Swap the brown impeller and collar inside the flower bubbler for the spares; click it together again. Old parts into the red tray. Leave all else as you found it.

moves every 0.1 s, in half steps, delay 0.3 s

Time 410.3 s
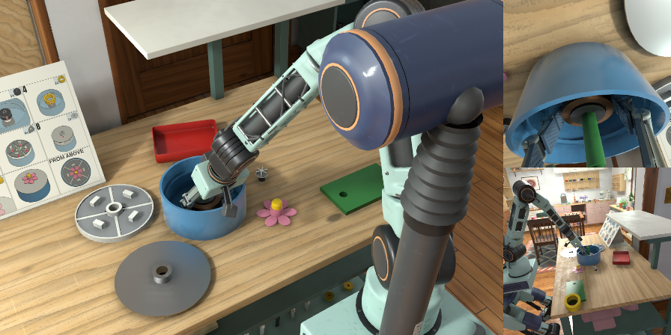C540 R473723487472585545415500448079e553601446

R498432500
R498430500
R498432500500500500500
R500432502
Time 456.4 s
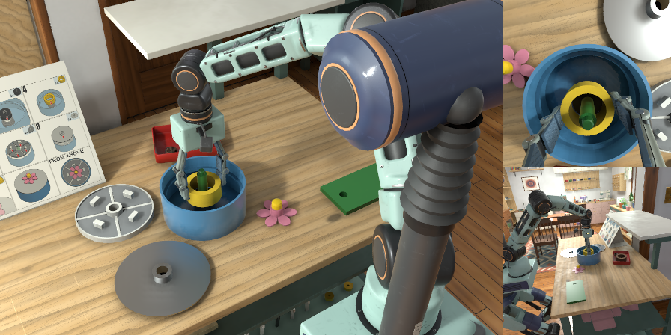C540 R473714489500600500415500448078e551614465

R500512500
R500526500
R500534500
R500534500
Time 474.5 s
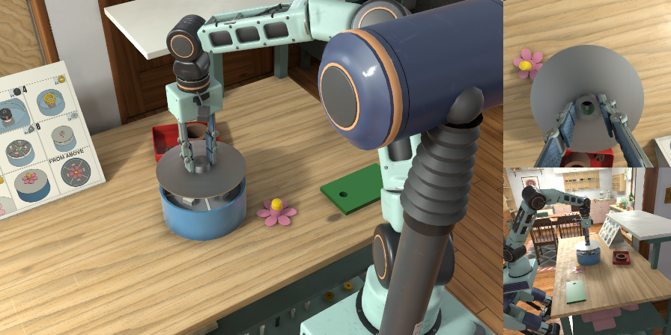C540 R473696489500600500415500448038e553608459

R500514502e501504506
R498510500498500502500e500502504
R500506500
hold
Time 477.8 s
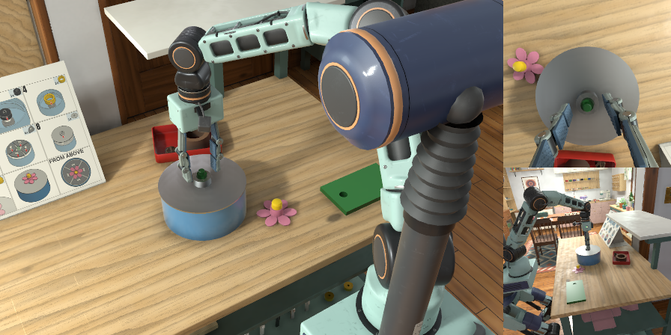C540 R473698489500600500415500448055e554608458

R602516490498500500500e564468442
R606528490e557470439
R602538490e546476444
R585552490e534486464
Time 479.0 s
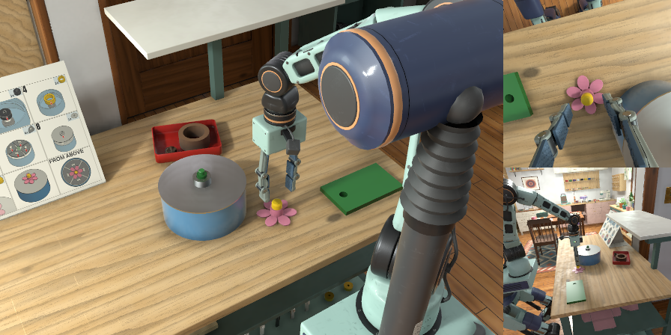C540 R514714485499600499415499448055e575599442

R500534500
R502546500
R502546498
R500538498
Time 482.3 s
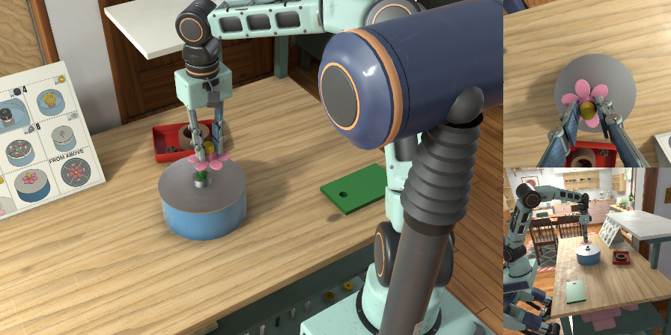C540 R475689489501600500415501448028e554607457

R500502500
hold
hold
R500502500
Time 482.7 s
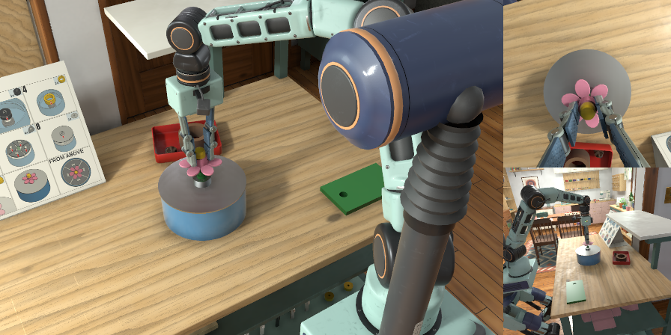C540 R473692489500600500415500448028e553607458

R500506500
R500508500
R500510500
R500510500
R500510500
R500510500
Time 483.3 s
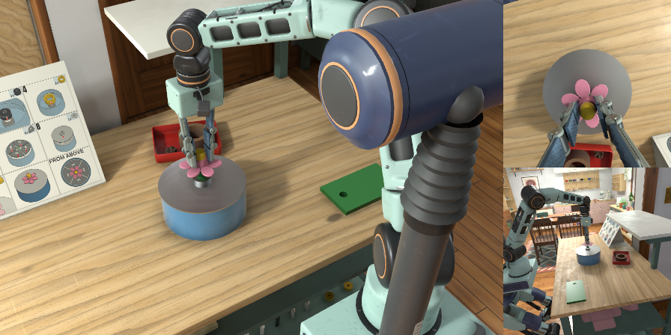C540 R473693489500600500415500448028e553608458

R500510500
R500508500
R500508500
R500510500
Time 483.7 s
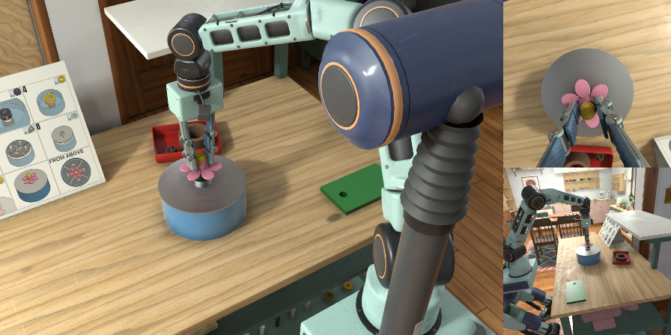C540 R473696489500600500415500448028e553608459

R500510500
R500510500
R500510500
R500508502
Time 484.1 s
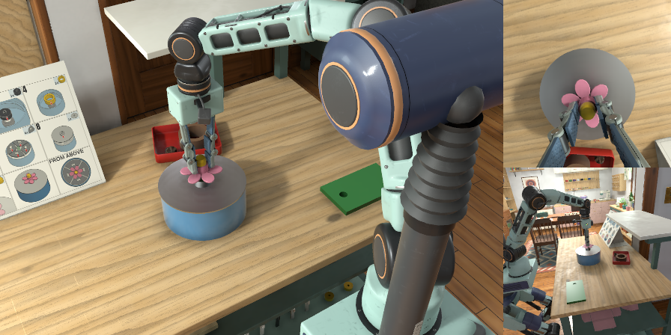C540 R473698489500600500415500448028e553609459

R500508502
hold
hold
R500502502
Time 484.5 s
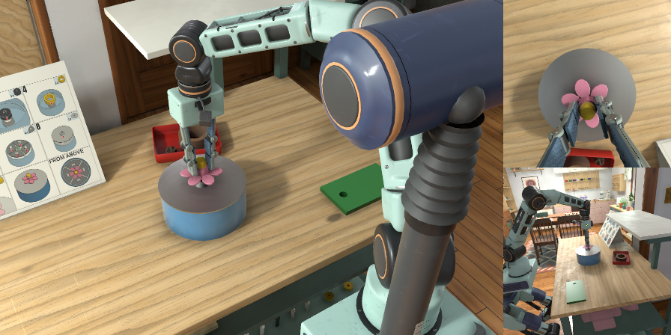C540 R473698489499600500415499448028e553609459

R500498502
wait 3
R500498502502500498532
hold
R500498500
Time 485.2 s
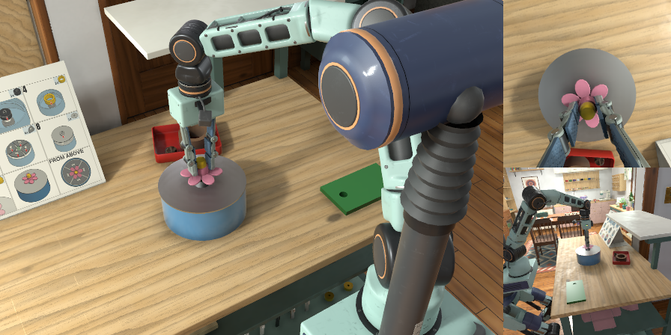C540 R473698489499600500415499448028e553609459

hold
hold
hold
R500492500
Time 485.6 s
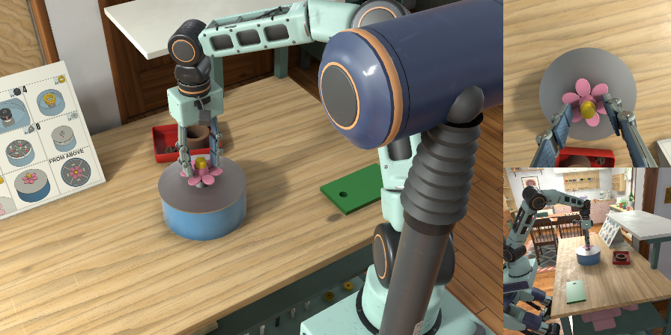C540 R473698489500600500415500448061e553609459

R500478500
R500460498
R502442498e507492489
R509432491
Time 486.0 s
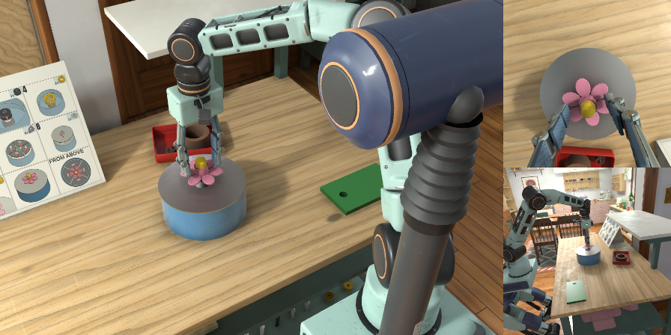C540 R473696489500600500415500448061e553608458

R522434479
R533442468
R540452465
R537464468
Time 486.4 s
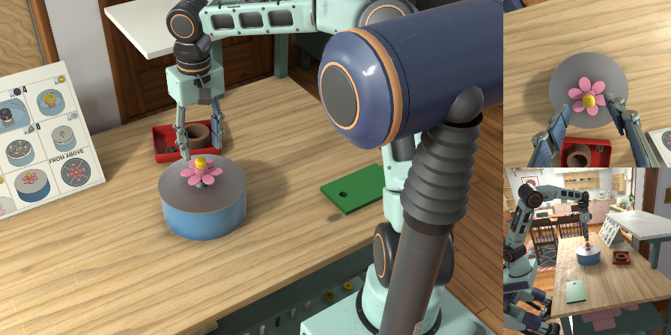C540 R475682487500600501415500448061e556604453

R527474473
R516486484
R507496495
hold
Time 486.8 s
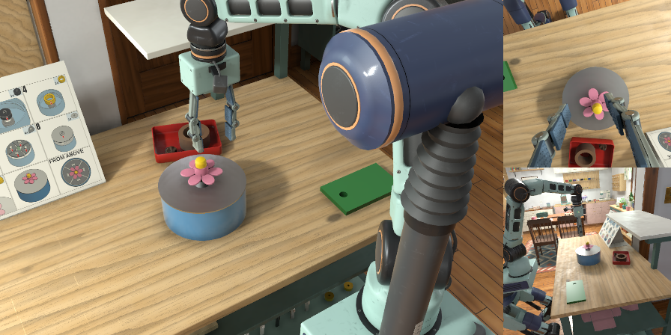C540 R483673479500600501415500448061e561597441

hold
hold
hold
hold
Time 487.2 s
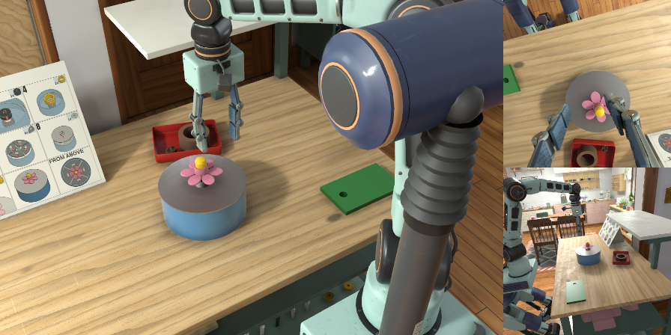C540 R484673479500600500415501448061e562597440

hold
hold
hold
hold
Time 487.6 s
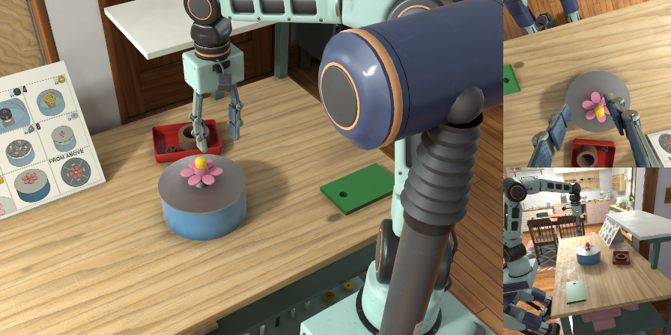C540 R484673479501600500415501448061e562597440

hold
hold
hold
hold
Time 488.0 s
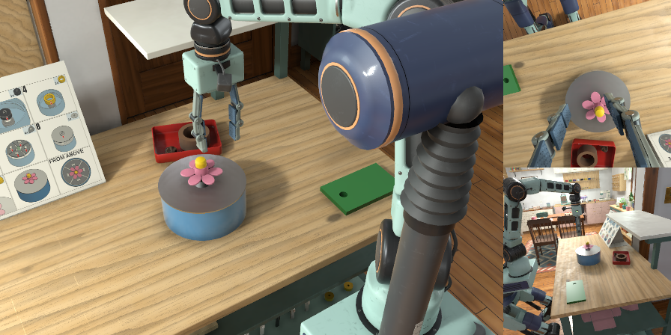C540 R484673479501600500415501448061e562597440

done
